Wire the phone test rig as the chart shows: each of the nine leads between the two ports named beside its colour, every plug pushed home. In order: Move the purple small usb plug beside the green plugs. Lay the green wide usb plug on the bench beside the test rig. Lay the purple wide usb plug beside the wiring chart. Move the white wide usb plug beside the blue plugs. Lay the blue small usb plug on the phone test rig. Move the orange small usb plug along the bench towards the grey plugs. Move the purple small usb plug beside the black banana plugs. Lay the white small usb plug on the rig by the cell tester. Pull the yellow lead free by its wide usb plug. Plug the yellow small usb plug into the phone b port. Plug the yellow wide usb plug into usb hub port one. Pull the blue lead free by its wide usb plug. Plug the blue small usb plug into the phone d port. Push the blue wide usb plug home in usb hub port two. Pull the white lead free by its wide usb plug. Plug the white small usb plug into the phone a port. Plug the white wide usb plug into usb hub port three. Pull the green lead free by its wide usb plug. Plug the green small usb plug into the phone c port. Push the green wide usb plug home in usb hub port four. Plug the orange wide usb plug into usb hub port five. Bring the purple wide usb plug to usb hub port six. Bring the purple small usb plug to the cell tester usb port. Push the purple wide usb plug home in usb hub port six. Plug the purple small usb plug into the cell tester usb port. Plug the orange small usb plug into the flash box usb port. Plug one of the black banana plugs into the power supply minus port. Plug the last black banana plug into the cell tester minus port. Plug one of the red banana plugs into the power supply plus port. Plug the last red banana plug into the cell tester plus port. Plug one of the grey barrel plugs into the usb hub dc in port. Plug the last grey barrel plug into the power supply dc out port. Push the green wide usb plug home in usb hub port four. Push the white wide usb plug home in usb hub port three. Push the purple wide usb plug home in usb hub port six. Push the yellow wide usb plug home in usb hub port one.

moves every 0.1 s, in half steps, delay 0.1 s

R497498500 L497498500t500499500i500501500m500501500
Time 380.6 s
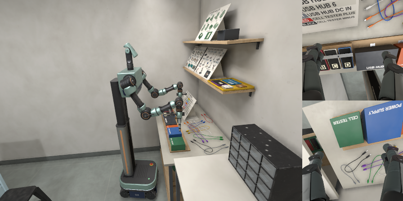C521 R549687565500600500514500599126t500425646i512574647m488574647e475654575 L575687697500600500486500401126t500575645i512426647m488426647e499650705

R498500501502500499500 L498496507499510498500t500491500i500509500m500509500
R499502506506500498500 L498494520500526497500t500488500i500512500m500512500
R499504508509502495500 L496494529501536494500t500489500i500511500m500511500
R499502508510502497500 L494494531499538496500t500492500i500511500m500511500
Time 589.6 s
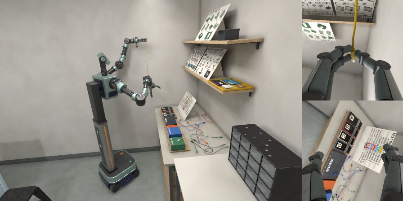C521 R502646704537581545567443547126t500425646i512574647m488574647e462632608 L483496777600501490510500600003t500512645i512491647m488492646e389565772

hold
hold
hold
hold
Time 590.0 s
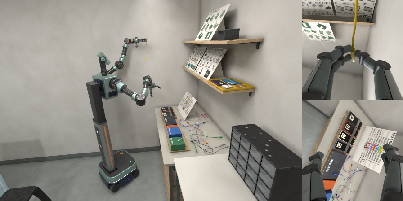C521 R502646704537581545567443547126t500425646i512574647m488574647e462632608 L483496777600501490510500600003t500512645i512491647m488492646e389565772

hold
R496500498 L494502499
R496510498e500518503 L494510499e500512500
R496524498e499534506 L496524501e497524500
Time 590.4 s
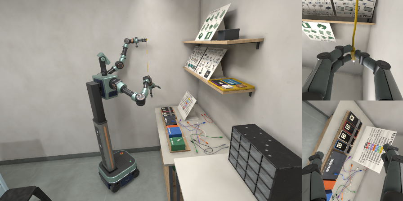C521 R502646703537581545567443547126t500425646i512574647m488574647e462632608 L483497777600501490510500600003t500512645i512491647m488492646e389566772

R497536500e501546504 L496536501e497536500
R497546500e498548501 L496546501e504550502
R496550498e497548500 L494550499e507556502
R496548498e497548500 L494550499e504554502
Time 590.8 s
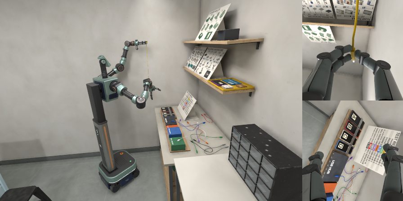C521 R502655703537581545568443547126t500425646i512574647m488574647e462640608 L483505777600501490510500600003t500512645i512491647m488492646e389573772

R496542498e500548503 L493542501e500544500
R496540498e501548504 L493540501e498540501
R496538498e501548504 L493540501e498540501
R496538498e501548504 L496540501e499540498
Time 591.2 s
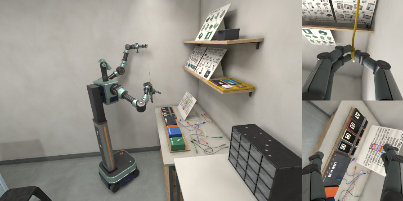C521 R502665703537581545567443547126t500425646i512574647m488574647e462649607 L483515777600501490510500600003t500512645i512491647m488492646e390584772

R497542500e500550503 L496542501e500542500
R497538500e501548504 L494538499e500540500
R496538498e501546504 L494540499e500540500
R496538498e500546503 L494540499e499540498
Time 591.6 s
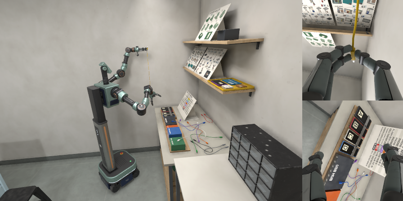C521 R502674704537581545567443547126t500425646i512574647m488574647e462658607 L483524777600501490510500600003t500512645i512491647m488492646e390593772

R496540498e501550504 L494540499e499540498
R497532500e504550507 L494532499e493530498
R497520500e504540507 L496520501e493518498
Re502520506
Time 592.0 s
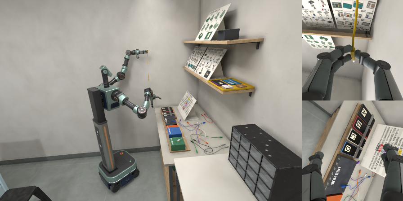C521 R502682704537581545567443547126t500425646i512574647m488574647e462667608 L483532777600501490510500600003t500512645i512491647m488492646e390601772

hold
hold
R496500498
hold
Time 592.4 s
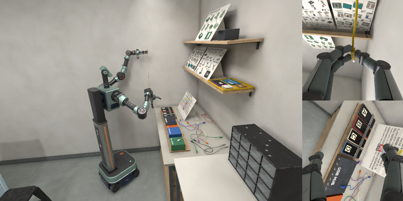C521 R502682704537581545567443547126t500425646i512574647m488574647e462669608 L483532777600501490510500600003t500512645i512491647m488492646e389601772

hold
L494500499
hold
hold
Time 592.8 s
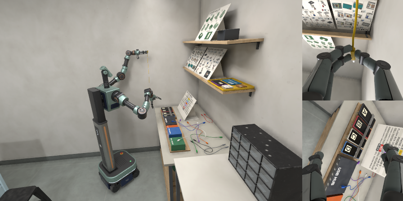C521 R502682704537581545567443547126t500425646i512574647m488574647e462669608 L483533777600501490510500600003t500512645i512491647m488492646e389602772

hold
R490500519512502508500t500505500i500495500m500495500
R482500541523502518500t500512500i500488500m500488500
R481500552529502523500t500511500i500489500m500489500
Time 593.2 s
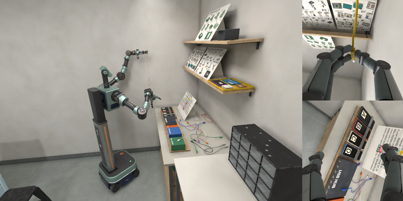C521 R501682706534580549570444543125t500428646i512570647m488570647e462670608 L483533777600501490510500600003t500512645i512491647m488492646e389602772

R481498552529504523500t500510499i500490499m500490499 L494500502500498500500
R480498551529504523500t500507500i500489500m500489500
R478496552529504523500t500506500i500489500m500489500 L493498501
R480494551528504521500t500505500i500488500m500488500
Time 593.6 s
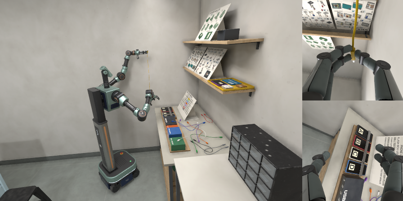C521 R497682718523573564580449530097t500441646i512555647m488555647e461679615 L483533777600501491509500600003t500512645i512491647m488492646e389602772

R478492552529504523500t500506500i500489498m500489498
R477492550529504523500t500507500i500489493m500489493 L494500502500498500500
R478492549529504523500t500508500i500488487m500488487
R478490549528502521500t500509498i500488486m500488486 L494498499
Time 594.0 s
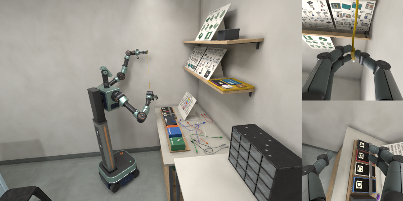C521 R493681729514561578589458518075t500448646i512540642m488540642e458688622 L483533778600502492508500600003t500512645i512491647m488492646e389602772

R478490549529502523500t500509494i500489491m500489491
R478490549528504524500t500509491i500489496m500489496 L493498501
R480490548528504524500t500510488i500490499m500490499 L493498501500498500500
R480490548526502522500t500511489i500494499m500494499
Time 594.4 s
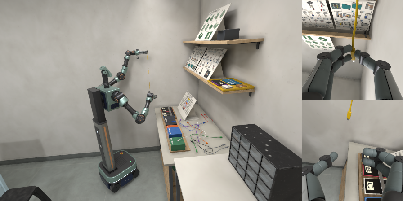C521 R489679740506546589595471508048t500461639i512526631m488526631e454696630 L483533777600502492508500600003t500512645i512491647m488492646e389602772

R479490546526502522500t500509493i500496500m500496500 L494498499
R479490546528504524500t500507497
R479492546528504524500t500506499i500498500m500498500 L494500502500498500500
R480494548528504524500t500505500
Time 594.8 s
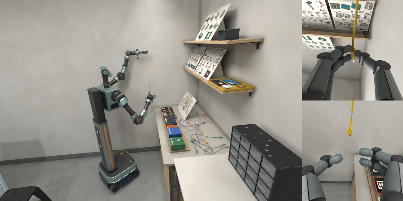C521 R485677750502529596599487502032t500472629i512521631m488521631e447704639 L483533778600502493507500600003t500512645i512491647m488492646e390602771

R482492544526504522500t500504499 L493498501
R488494526516504513500t500506498i500497498m500497498
R492496509507502505500t500501500i500499500m500499500
Rt500503499i500497499m500497499
